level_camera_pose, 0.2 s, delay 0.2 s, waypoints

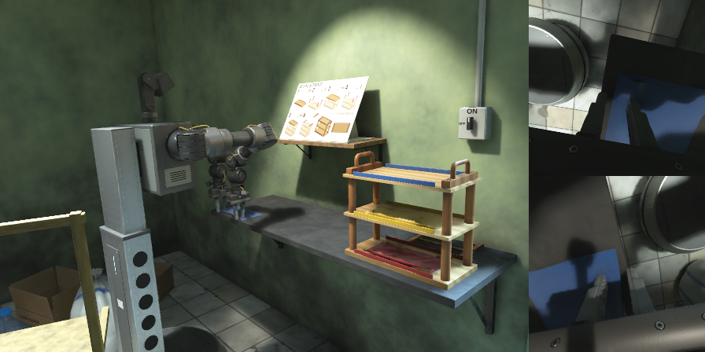R -158 554 1821, -1 100 0, -80 -1 -60, 27. L -267 553 1970, 0 100 0, 81 0 59, 27. Base. Camera 1368, -1 19 98, 100 6 0
R461639705499600500420499440027 L433638743500600500581500559027 B500500500

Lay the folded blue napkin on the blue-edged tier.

R461639705501600500420501441027 L433639743501600501581499559027 B500500499
